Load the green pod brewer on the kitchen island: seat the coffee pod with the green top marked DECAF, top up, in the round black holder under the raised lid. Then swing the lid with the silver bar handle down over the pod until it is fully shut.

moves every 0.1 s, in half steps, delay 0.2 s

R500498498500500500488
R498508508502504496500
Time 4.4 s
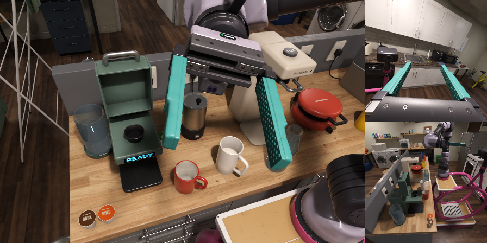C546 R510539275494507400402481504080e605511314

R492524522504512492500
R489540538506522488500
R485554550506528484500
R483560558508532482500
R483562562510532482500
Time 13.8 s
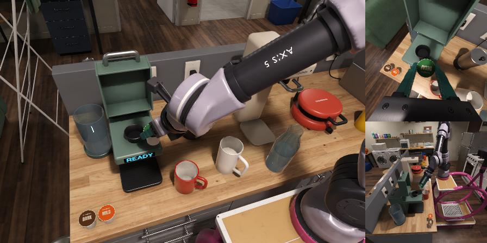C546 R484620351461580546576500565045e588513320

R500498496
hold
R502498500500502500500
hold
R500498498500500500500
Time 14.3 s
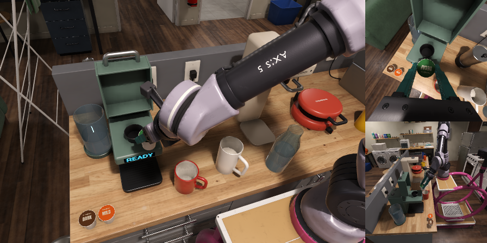C546 R482620348462580547577500563045e586513320

hold
R488500514
R473502535
R461504553
R455502559
R459510553500502502500
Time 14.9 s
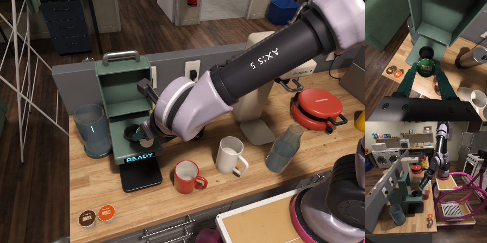C546 R478620353463580547578500563045e581514324

R469522543
R480530524
R492534508
R500528498
R502522498500500500517
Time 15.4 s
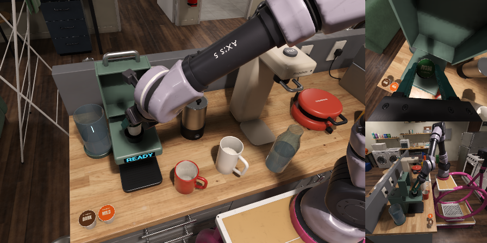C546 R469626364463580547579500562045e571518332

R502510498
hold
R500500498
hold
hold
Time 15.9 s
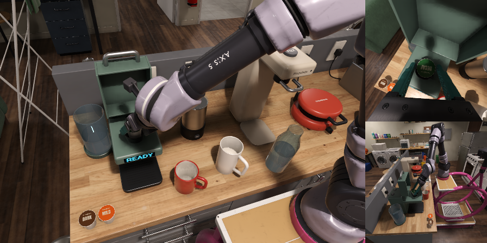C546 R470630364463580547578500562062e570519332

R510476486
R520452476502498498470
R521430470506486490500
R515420472510474480500
R506418480515464474500
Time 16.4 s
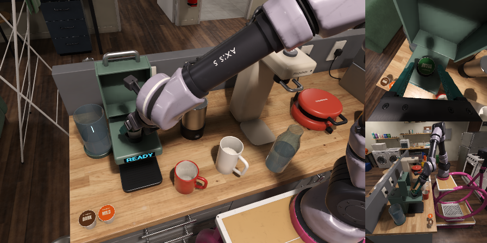C546 R471625362463580547578499562062e573517330

R498422490521456470500
R494416496527454471500
R492406498531456473500
R490400500533456473500
R490398506533456473500
